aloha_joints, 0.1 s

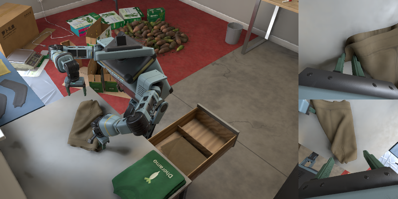R joints 123 33 -78 119 -77 101 -141, 396 -109 421, 0 0 -100, 75 -66 0, 90. L joints -54 143 55 116 85 -60 77, 425 180 190, 0 -1 -100, -1 -100 1, 22. Torso joints 413. Base. Camera 916 1144 1558, -50 -54 -68, -75 66 2
[-0.941, 2.488, 0.956, 2.026, 1.478, -1.047, 1.345, 0.20, 2.150, 0.572, -1.358, 2.071, -1.344, 1.764, -2.463, 0.82, 0.413, 0.000, 0.000, 0.000]

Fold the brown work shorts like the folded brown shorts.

[-0.941, 2.494, 0.952, 2.027, 1.469, -1.050, 1.356, 0.17, 2.149, 0.572, -1.359, 2.070, -1.344, 1.764, -2.463, 0.82, 0.413, 0.000, 0.000, 0.000]
